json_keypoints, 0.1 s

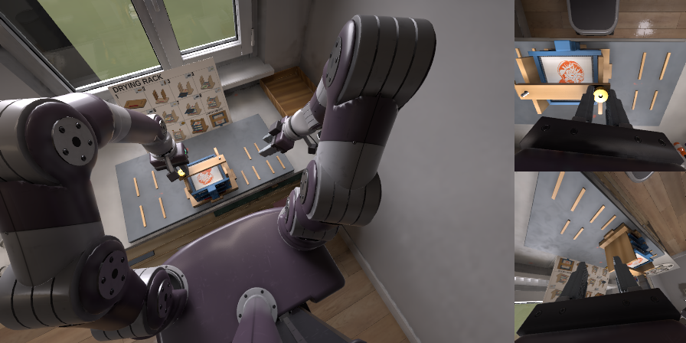R 341 -223 226, 37 43 -82, -76 64 0, 48. L 392 66 189, 1 -1 -100, 18 98 -1, 24. Base. Camera 0 -29 787, 42 -20 -88, -43 -90 0
{"right": {"points": [296.9, -275.3, 325.1, 366.8, -245.2, 226.3, 315.0, -201.7, 226.1]}, "left": {"points": [391.0, 67.9, 309.4, 396.3, 88.2, 189.1, 388.5, 44.6, 189.6]}, "base": [0.0, 0.0, 0.000]}

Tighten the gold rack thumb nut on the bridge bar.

{"right": {"points": [296.5, -275.0, 325.2, 366.5, -245.0, 226.5, 314.8, -201.4, 226.3]}, "left": {"points": [391.4, 67.0, 307.6, 398.1, 74.3, 187.6, 385.3, 58.7, 187.7]}, "base": [-0.1, 0.0, 0.000]}
